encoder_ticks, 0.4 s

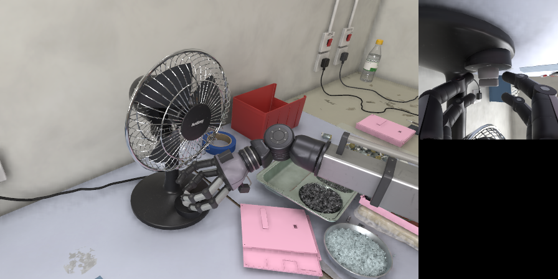R joints 75 99 97 56 -55 -159, 418 -748 68, 80 -38 -46, 43 90 0, 42, tips 18 -29 147, 18 29 146, -18 29 146, -18 -29 146. Torso joints 571. Camera 755 -334 560, -58 -61 -54, -75 66 6
2906,99,97,2685,1420,240,42,18,-29,147,18,29,146,-18,29,146,-18,-29,146,571

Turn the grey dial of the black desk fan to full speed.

2903,99,96,2675,1425,249,12,18,-22,147,18,23,147,-18,23,147,-18,-23,147,571
